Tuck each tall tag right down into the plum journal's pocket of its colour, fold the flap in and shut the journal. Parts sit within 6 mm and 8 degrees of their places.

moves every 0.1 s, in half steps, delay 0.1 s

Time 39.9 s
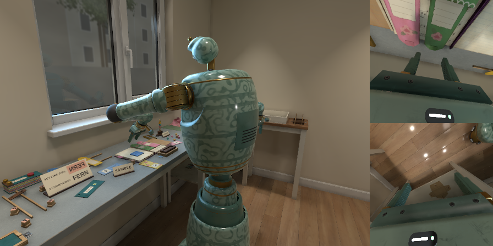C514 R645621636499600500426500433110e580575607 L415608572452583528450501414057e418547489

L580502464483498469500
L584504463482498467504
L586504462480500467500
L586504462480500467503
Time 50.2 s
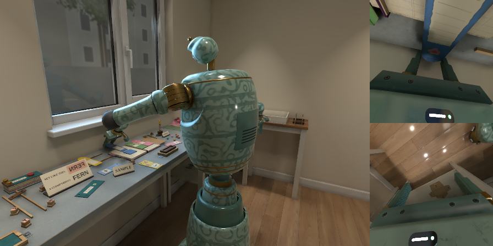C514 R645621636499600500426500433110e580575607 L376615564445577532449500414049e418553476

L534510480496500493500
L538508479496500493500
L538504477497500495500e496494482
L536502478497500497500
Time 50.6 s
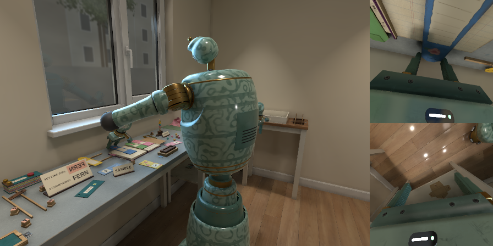C514 R645621636499600500426500433110e580575607 L384617560448580531449500414049e417554472

L531502481
L521500485
L513500493
L505500497500500498503
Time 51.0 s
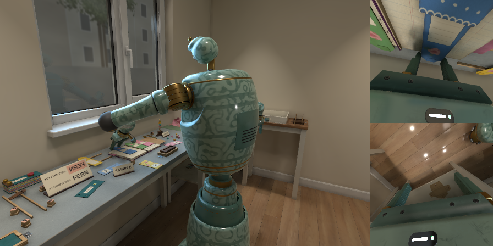C514 R645621636499600500426500433110e580575607 L390617556449581530449500414049e417553469

L502500500
hold
hold
hold
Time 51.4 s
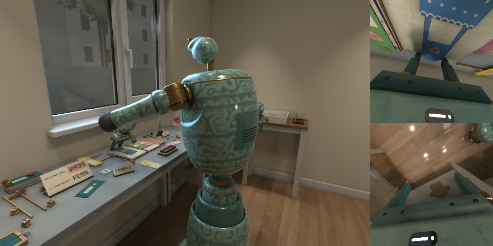C514 R645621636499600500426500433110e580575607 L390617555450581530449500414052e417553469

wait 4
L502498500
hold
hold
hold
L498486500
L495468503
L487448507
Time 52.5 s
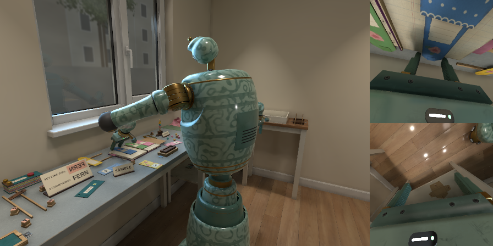C514 R645621636499600500426500433110e580575607 L391616555450581530449500414052e417553469

L482438510
L487456507
hold
L500498500
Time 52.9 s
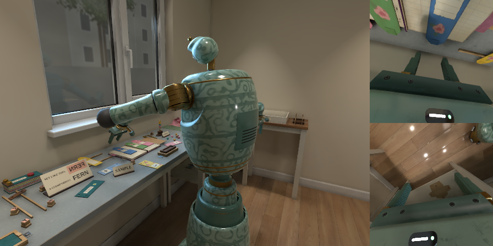C514 R645621636499600500426500433110e580575607 L388606557450581530449500414052e415548469

hold
B500499500
B503492500
B507478500
B511464500
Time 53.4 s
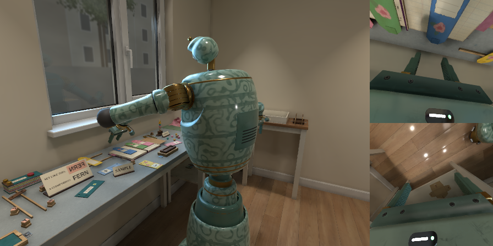C514 R645621637500600500426500433110e580575608 L388606558450581530449501414052e416548470

B515453500
B517447501
B516448501
B514454501
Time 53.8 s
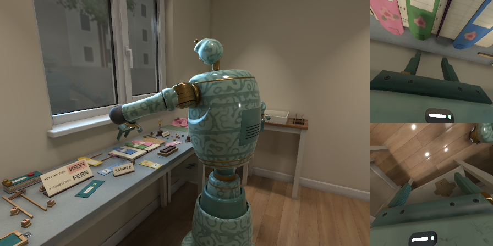C514 R655621654499600500426500433110e590575625 L398606575450581530449500414052e426548486

B511465500
B507479500
hold
hold
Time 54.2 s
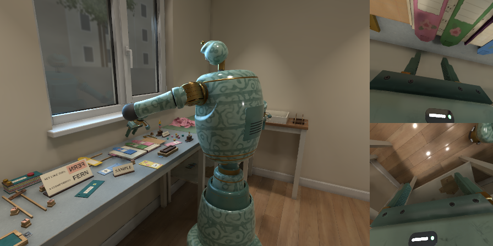C514 R663622668499600500426499433110e598575639 L406606588450581529449500414052e434548500

hold
hold
hold
hold
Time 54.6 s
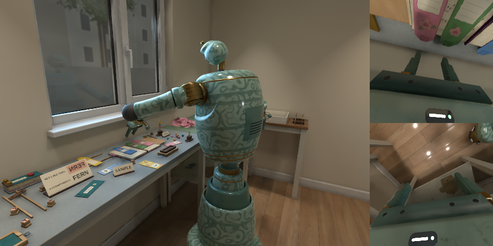C514 R663621668499600500426500433110e598575639 L406606588450581530449500414052e434548500

hold
hold
hold
L526504508487498497497
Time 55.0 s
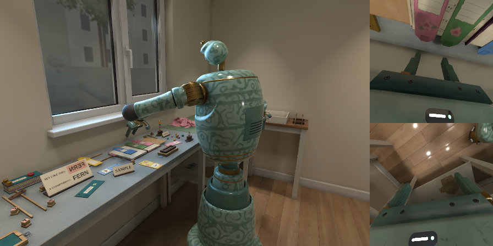C514 R663621668499600500426500433110e598575639 L406606589450581530449500414052e434548500

L551508515474494493494
L564508521469492490500
L564508521469492490500
L564506521467492491500
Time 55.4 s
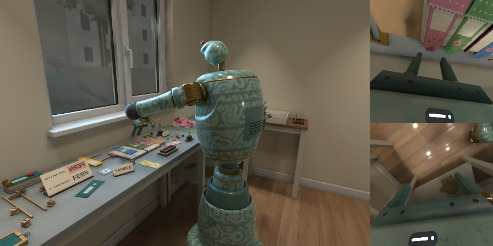C514 R663621668499600500426500433110e598575639 L415607591453587516452490413046e435549510

L564508521467494491494
L564506521469494490500
L564506519469492490500
L564504519467492491500
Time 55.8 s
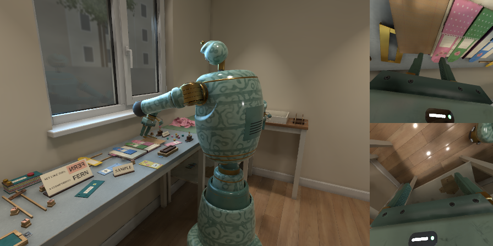C514 R663621668500600500426500433110e598575639 L430609596459591490456471415040e440549528

L564506519467492491495
L564506521469494490500
L564504521469494490497
L564504521469492490500
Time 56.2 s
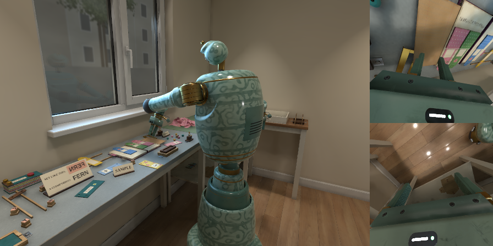C514 R663621668500600500426500433110e598575639 L443611600466588467458454422032e451548546

L560504520472492492500
L538502512483496496500
L515500503
hold
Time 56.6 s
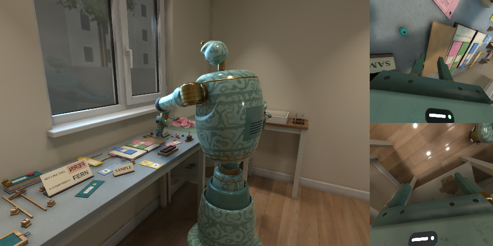C514 R663622668499600500426500433110e598575639 L453611604472582451459443429032e467548560

hold
L500498500500500500500
hold
L497508497
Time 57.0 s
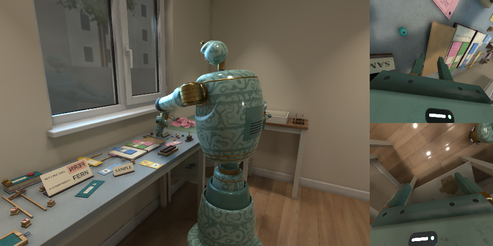C514 R663621668499600500426500433110e598575639 L453611604472583451459443429032e467548560

L493524489
L493530487
L493524489
L495516489
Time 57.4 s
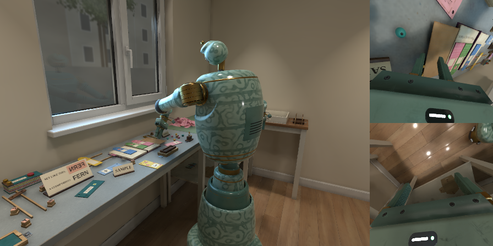C514 R663621668499600500426500433110e598575639 L452616602472583451459444429032e467550559

L493506485
L493492487502500500500
L496474491503500497500
L496458493511500493500
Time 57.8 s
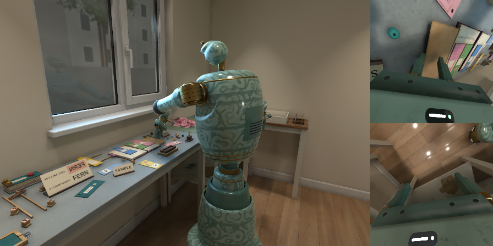C514 R663621668499600500426500433110e598575639 L451616600472583452458444428032e464551556

L493450489522500487500
L488448482529500483500
L484450473531498481500
L482458467531498481500
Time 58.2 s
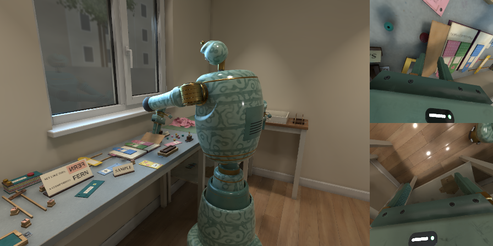C514 R663621668499600500426500433110e598575639 L449606597480592467454461421032e451545546

L479462462531500481500
L476472456531500481500
L473480453531500481500
L473492453531498481500
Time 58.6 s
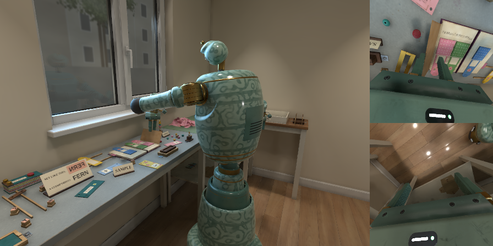C514 R663621668499600500426500433110e598575639 L444599589493599489450487414032e438544526

L473504453531498483500
L475514452531500483500
L475522454531500481500
L476526458531500481500
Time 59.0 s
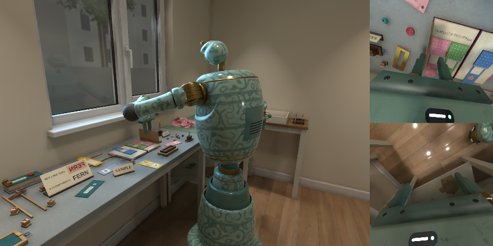C514 R663621668499600500426500433110e598575639 L439601579507599512450513414032e434549502

L478532464531500483500
L480536467526500486500
L484542473515500493500
L489540480505500497500
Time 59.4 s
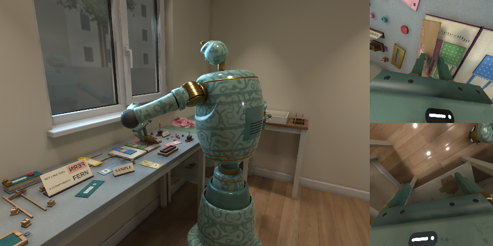C514 R663621668499600500426500433110e598575639 L434608571518594530453535419032e437553484

L493536485
L493524485
L493510485
L493502489
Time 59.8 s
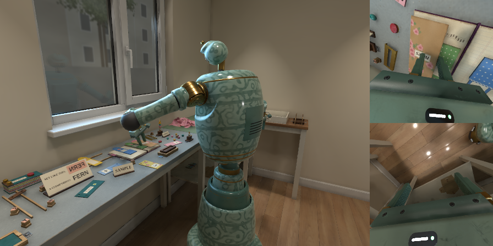C514 R663621668499600500426500433110e598575639 L432615568519593532453537420032e438555480

L497498495
hold
hold
hold
L496470491502500500500
